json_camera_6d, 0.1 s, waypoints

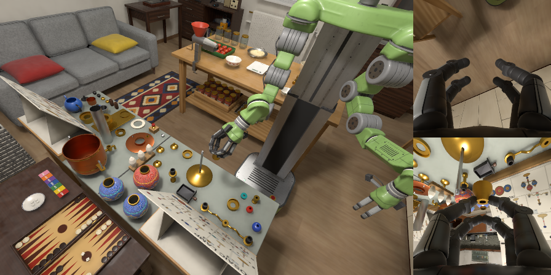R 35 58 812, -63 70 33, 44 68 -59, 14, tips 18 -14 147, 18 17 146, -18 5 143, -18 -6 143. L 639 290 779, -10 68 72, 92 -22 33, 42, tips 18 29 146, 18 -29 147, -18 -29 147, -18 29 147. Base. Camera 883, 10 -68 -72
{"right": {"position": [0.035, 0.058, 0.812], "rotation": [0.640, 0.231, 0.733, 0.436, 0.676, -0.594], "gripper": 0.014, "thumb": [0.018, -0.014, 0.147], "index": [0.018, 0.017, 0.146], "middle": [-0.018, 0.005, 0.143], "ring": [-0.018, -0.006, 0.143]}, "left": {"position": [0.639, 0.290, 0.779], "rotation": [-0.387, -0.696, 0.605, 0.917, -0.218, 0.335], "gripper": 0.042, "thumb": [0.018, 0.029, 0.146], "index": [0.018, -0.029, 0.147], "middle": [-0.018, -0.029, 0.147], "ring": [-0.018, 0.029, 0.147]}, "base": [0.000, 0.000, 0.000]}

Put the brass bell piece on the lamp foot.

{"right": {"position": [-0.018, 0.028, 0.831], "rotation": [0.632, 0.222, 0.742, 0.448, 0.677, -0.584], "gripper": 0.001, "thumb": [0.018, 0.002, 0.139], "index": [0.018, -0.007, 0.136], "middle": [-0.018, -0.008, 0.136], "ring": [-0.018, 0.008, 0.136]}, "left": {"position": [0.639, 0.290, 0.779], "rotation": [-0.387, -0.696, 0.605, 0.917, -0.219, 0.335], "gripper": 0.042, "thumb": [0.018, 0.029, 0.146], "index": [0.018, -0.029, 0.147], "middle": [-0.018, -0.029, 0.147], "ring": [-0.018, 0.029, 0.147]}, "base": [0.000, 0.000, 0.000]}
